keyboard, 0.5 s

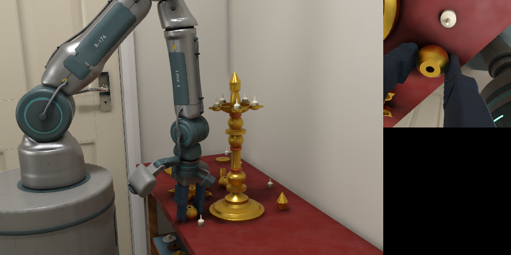R -41 504 1138, -11 98 14, -77 0 -63, 41. Base. Camera 520, -1 22 97, 100 3 0

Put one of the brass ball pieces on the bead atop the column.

> a2 r41 w8 e8 j1 x10
